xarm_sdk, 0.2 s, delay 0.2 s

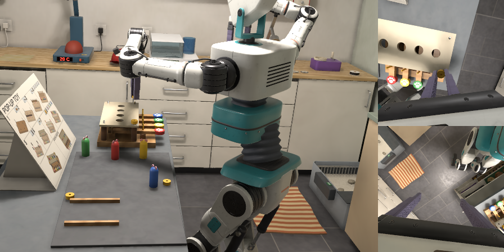R 346 -372 312, 0 0 -100, 0 100 0, 128. L 549 92 134, -1 1 -100, 90 -44 -1, 23. Base. Camera -763 1410 693, 57 -75 -35, -78 -63 7
right.set_servo_cartesian([346.0, -371.8, 311.6, -179.9, 0.0, -180.0])
right.set_gripper_position(850)
left.set_servo_cartesian([549.4, 91.8, 134.0, -179.4, -0.1, 64.0])
left.set_gripper_position(156)
base.move(0.0, 0.0, 0.0)

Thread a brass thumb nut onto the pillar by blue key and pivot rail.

right.set_servo_cartesian([345.7, -371.7, 311.9, -180.0, 0.0, -180.0])
left.set_servo_cartesian([553.6, 87.3, 126.1, -180.0, -0.2, 65.4])
left.set_gripper_position(5)
